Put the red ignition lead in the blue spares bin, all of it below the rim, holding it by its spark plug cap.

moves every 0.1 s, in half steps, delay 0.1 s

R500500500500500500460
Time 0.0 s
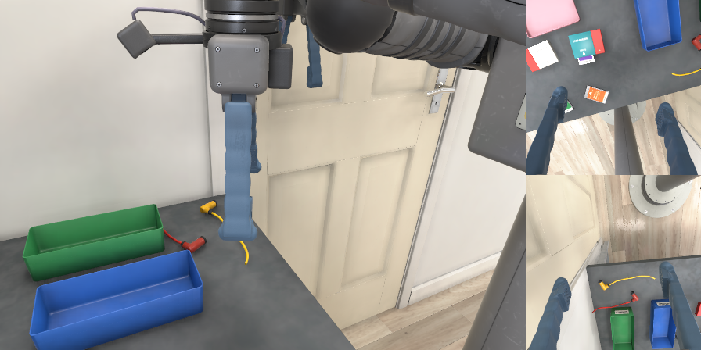C528 R513542442500600500549500413124e519504363 L490552336500600500503500600124e559504292

R490506492500490500460 L502500496
R476516480498472502460 L506500490
R453532465496450504500 L510500482
R435546449494430506460 L512500478
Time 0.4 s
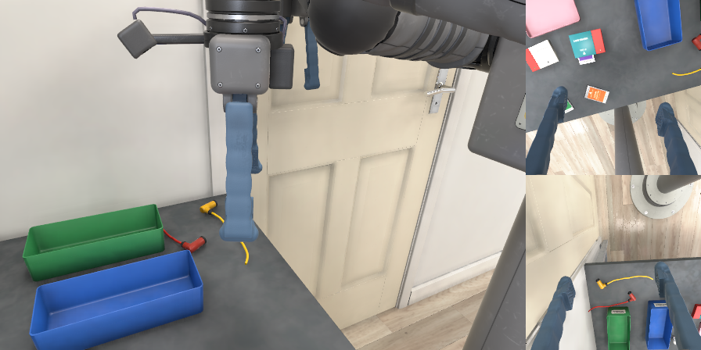C528 R511543440500600500555500416100e520505362 L491552335500600500503500600124e560504291

R421558439494416508477 L512500478
R415564433492406508500 L512500478
R413570431492404506500 L512500476
R413574429490402506500 L512500478
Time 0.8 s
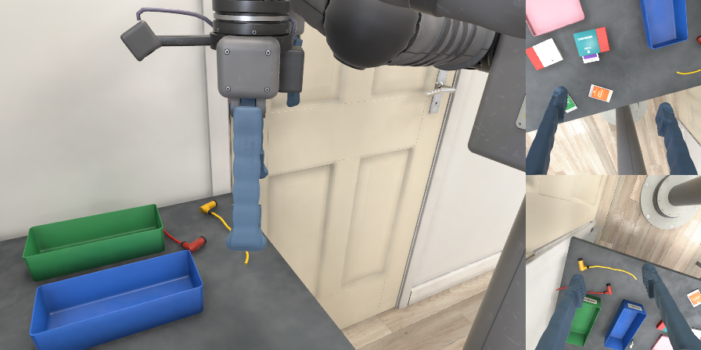C528 R499552431498600496585499447070e524508358 L492552331500600500503500600124e561504287

R413578429490404504500 L512500478
R413582429490402504500 L512500478
R413586431488404502500 L514500478
R413590431488402502500 L514500476
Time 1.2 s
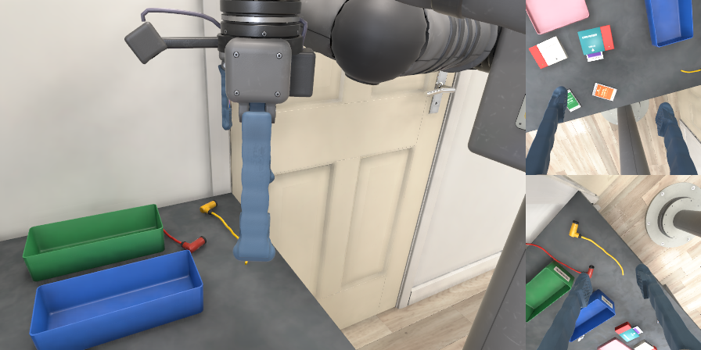C528 R486563421501599490600499495063e526511355 L494552328500600500503500600124e562504283

R413596431488404500500 L514500478
R413600431490402500500 L512500478
R413610431490404498500 L512500478
R415620431490404498500 L512500478
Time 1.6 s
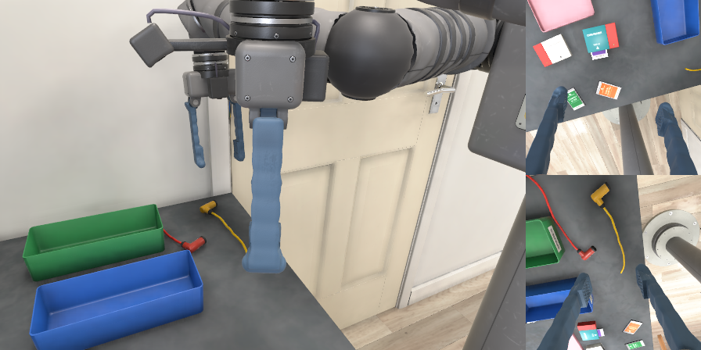C528 R474578410508599486590499544063e524516357 L496552325500600500503500600124e564504279

R425620441492416496500 L512500476
R441612455494434498500 L512500476
R462586471496456500500 L510500482
R480554484 L508500488
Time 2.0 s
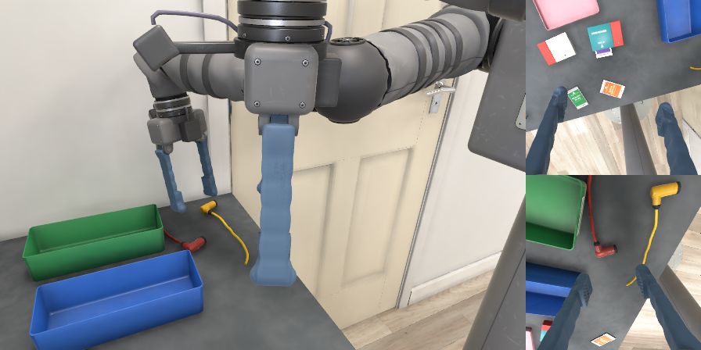C528 R463595401517598488563499578063e520525361 L498552321500600500503500600124e566504276

hold
hold
hold
hold
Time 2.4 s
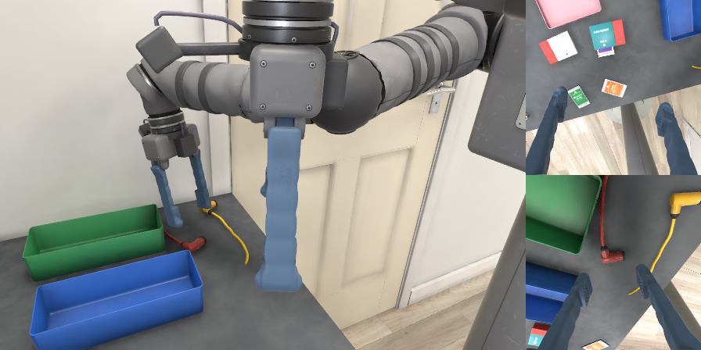C528 R461600400517598488557500582063e520529363 L499552320500600500503500600124e567504274

R498532504
R498562506502502500500
R498586506
R498590504
R500578500500500502500
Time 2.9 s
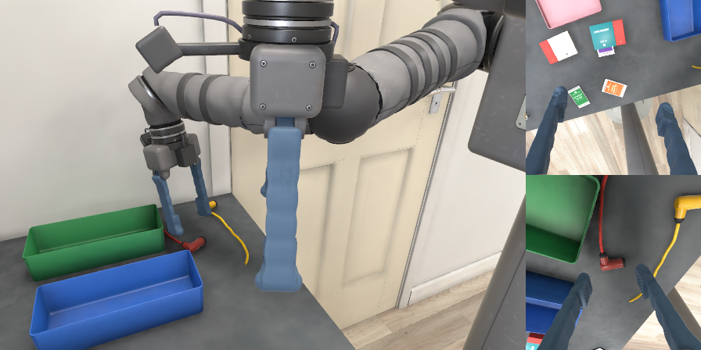C528 R461607400517598488558499582063e520534364 L499552320500600500503500600124e567504274

R500560500
R500538500
hold
hold
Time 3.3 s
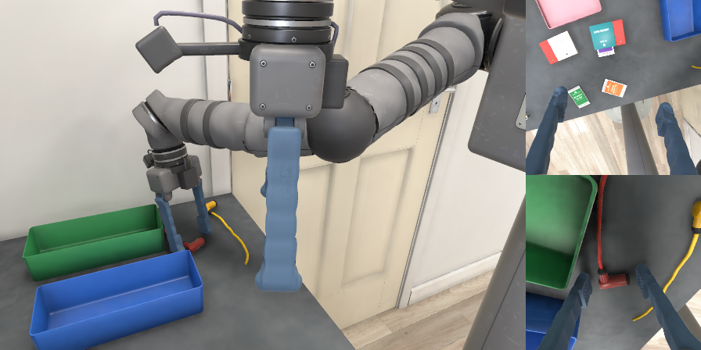C528 R461617400517598488558500582063e521541366 L499552320500600500503500600124e567504274

R500502500500500500472
hold
hold
hold
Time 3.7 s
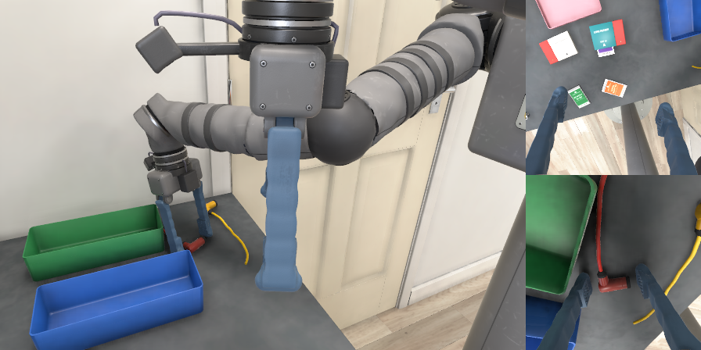C528 R461618400517598488558500582060e521542366 L499552320500600500503500600124e567504274

hold
hold
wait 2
R500476500
R500448500
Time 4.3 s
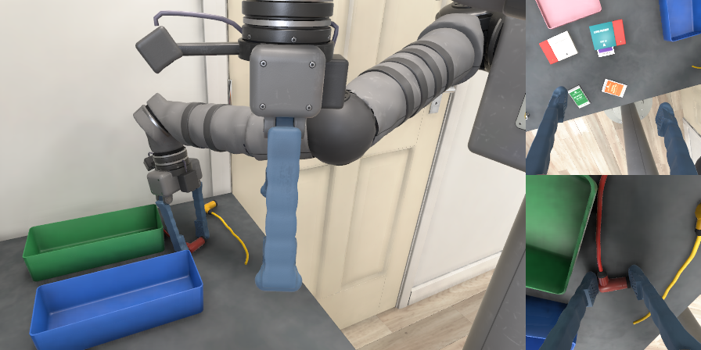C528 R461618400517598488558500582044e521542366 L499552320500600500503500600124e567504274

R500408500
R500376496500498500500
R500354488498490498500
R502346476498480496500
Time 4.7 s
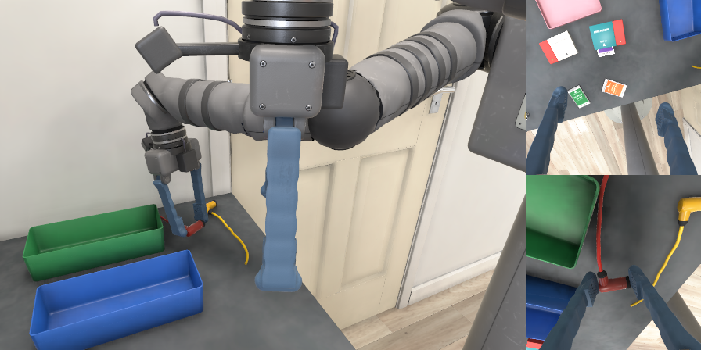C528 R460605400516598488557500582044e520535364 L499552320500600500503500600124e567504274

R503354460496466492500
R503370444496452490500
R505398432496442488500
R503426426496436486500
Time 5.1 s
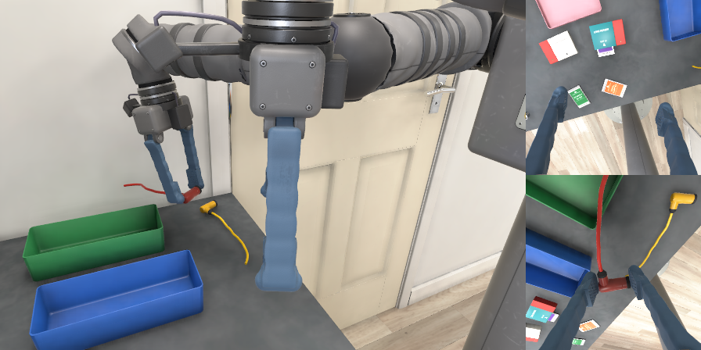C528 R461583394521597490542500591044e520518361 L499552320500600500503500600124e567504274

R505452424498432486500
R503472424498432486500
R503486424498432486500
R503494422498432488500
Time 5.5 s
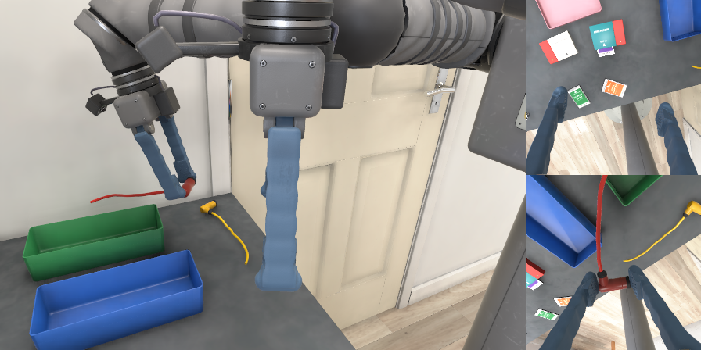C528 R462576383530595498509499600044e522508360 L499552320500600500503500600124e567504274

R503502424500432488500
R503506424500434488500
R501508436502444490500
R501508450502456492500
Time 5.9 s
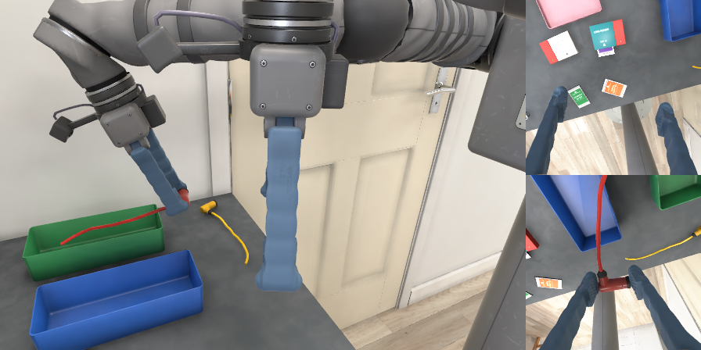C528 R462576371536593510474500596044e522507359 L499552320500600500503500600124e567504274

R500506468500472496500
hold
hold
hold
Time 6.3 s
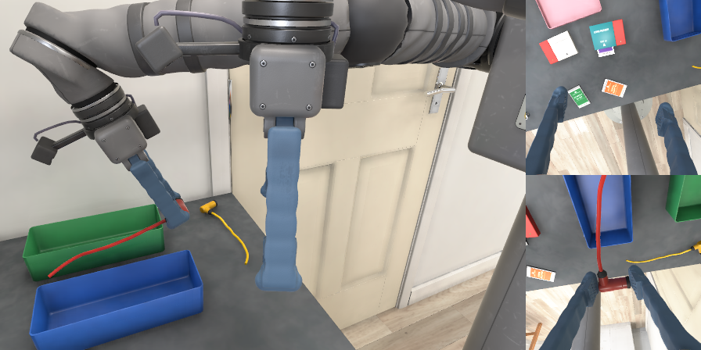C528 R462577366536592516459500591044e522508359 L499552320500600500503500600124e567504274

hold
R500544500502498498500
R500586500502496498500
R500614500
R498614500502500500500
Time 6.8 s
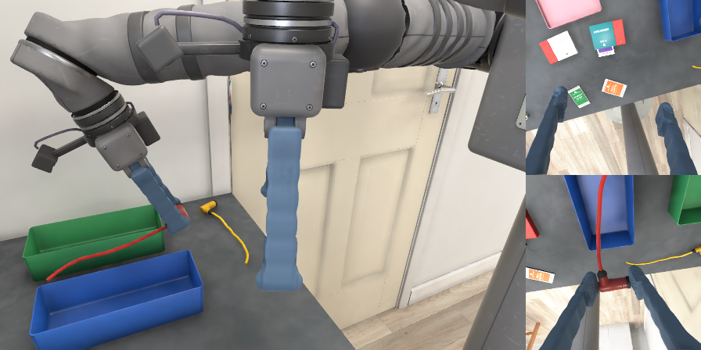C528 R462581366536592517458500591044e522511360 L499552320500600500503500600124e567504274

R500602500500504502500 L500500500
R500596500500506502500
R500588500
R500580500
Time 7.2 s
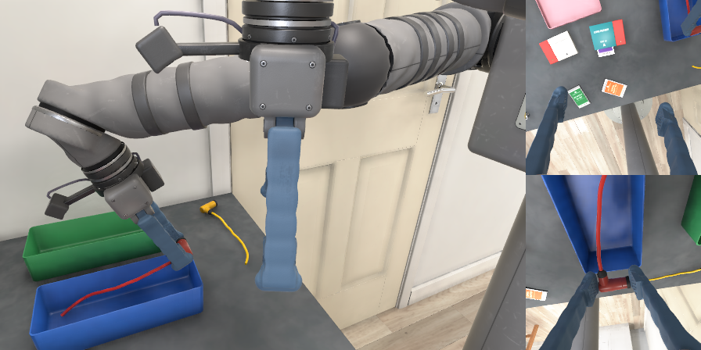C528 R462597366537591517458500591044e520521361 L499552320500600500503500600124e567504274

R500574500
R502572500
R502566500
R502556500
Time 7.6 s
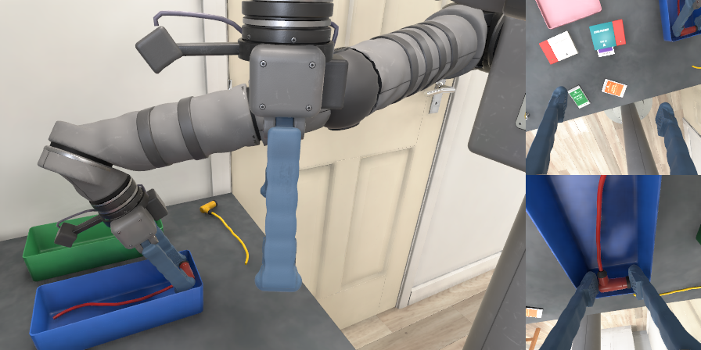C528 R462609366537591517459500591044e519529364 L499552320500600500503500600124e567504274

R500536502
R500520500
hold
hold
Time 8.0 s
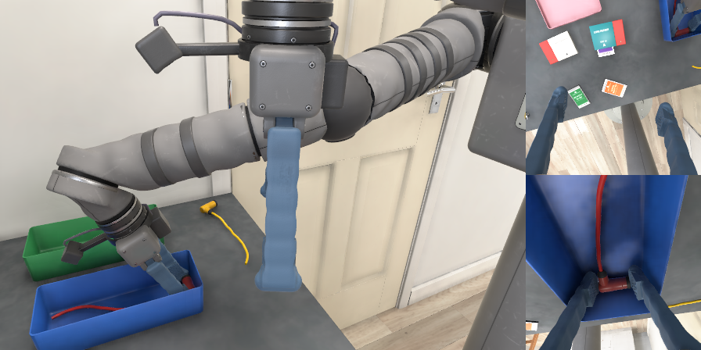C528 R463616366537591517460500591044e518533366 L499552320500600500503500600124e566504274

hold
R500500500500500500510
R500500500500500500508
hold
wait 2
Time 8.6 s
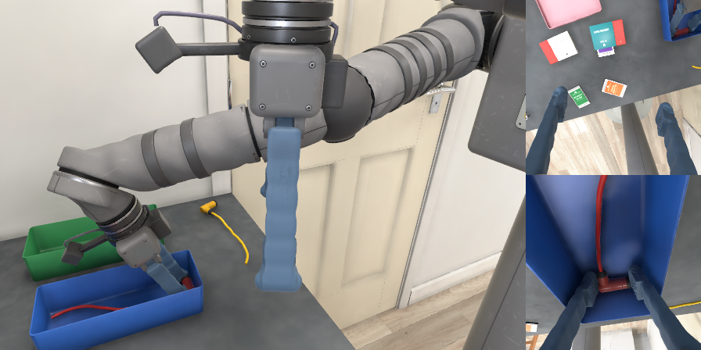C528 R463617366537592517459500591047e518533366 L499552320500600500503500600124e567504274

hold
hold
R500490500
R500472500
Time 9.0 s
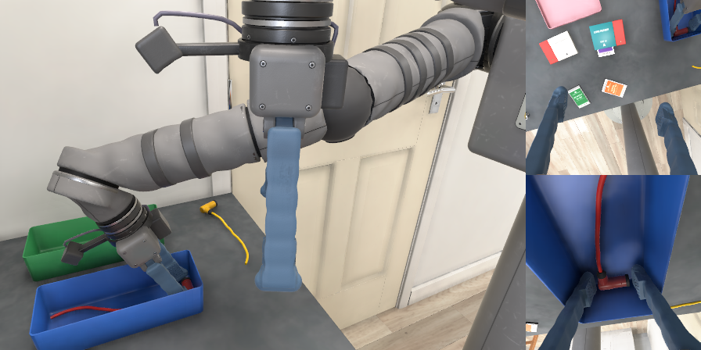C528 R463617366537592517459500591052e518533366 L499552320500600500503500600124e567504274

R500444500
R500416500
R500392500
R502372500500500500523e510416476
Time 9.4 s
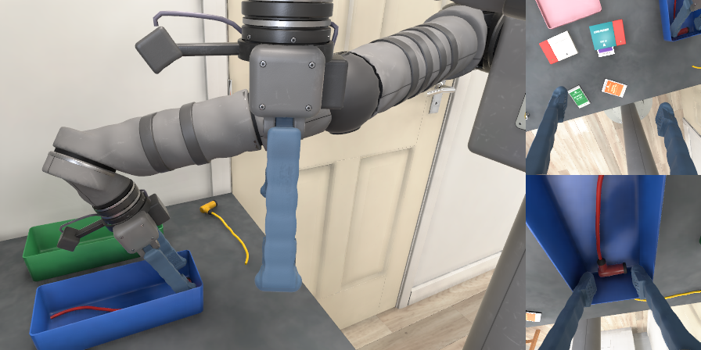C528 R463608366536592516460500591052e519529364 L499552320500600500503500600124e567504274

R502370500
R502378500
R502406500
hold
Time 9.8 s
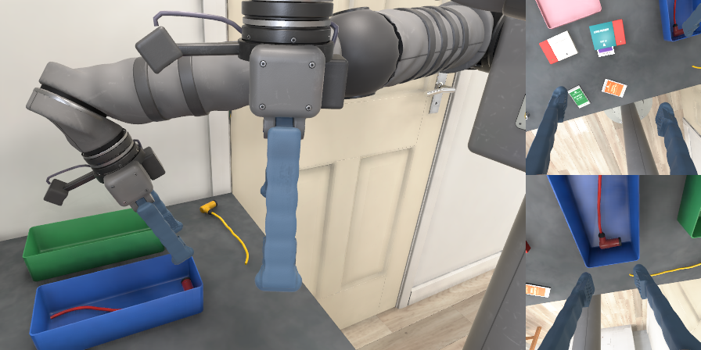C528 R463589366536592516460500591068e522517360 L499552320500600500503500600124e566504274

hold
hold
R500496500
hold
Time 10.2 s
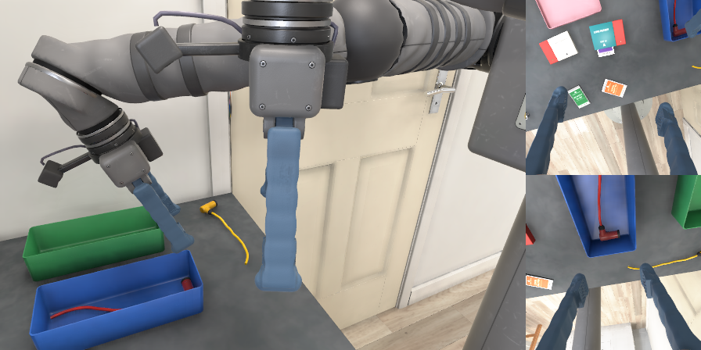C528 R463584366536592516460500591075e522513359 L499552320500600500503500600124e567504274

hold
hold
hold
hold
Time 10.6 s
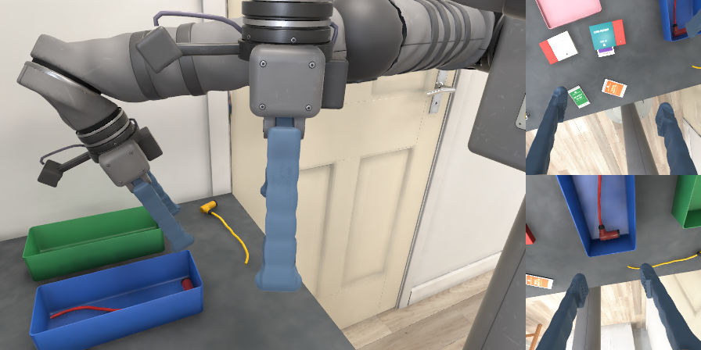C528 R463584366536592516460500591075e522513360 L499552320500600500503500600124e567504274

hold
hold
hold
hold
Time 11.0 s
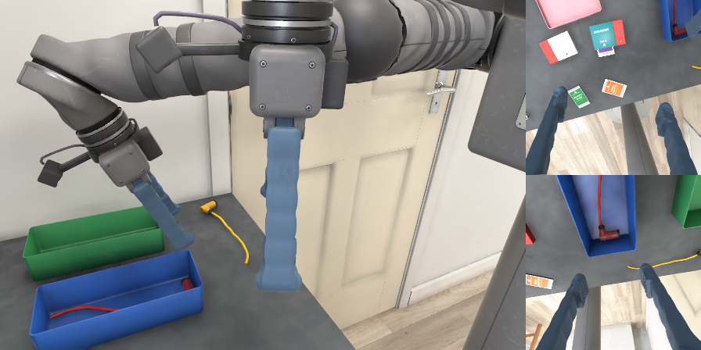C528 R463584366536592516460500591075e522513360 L499552320500600500503500600124e567504274

done
